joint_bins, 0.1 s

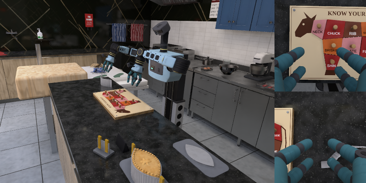R joints 94 86 -78 128 -97 83 -48, 448 -329 183, 43 0 -90, 0 -100 0, 24, tips 19 -20 131, 19 20 131, -19 20 131, -19 -20 131. L joints 109 55 -89 128 -90 90 -17, 425 160 198, 34 0 -94, 0 -100 0, 51, tips 19 34 131, 19 -33 131, -19 -34 131, -19 34 131. Torso joints 786. Base. Camera 1043 1321 612, -46 -82 -34, -88 48 3

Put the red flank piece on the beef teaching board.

done
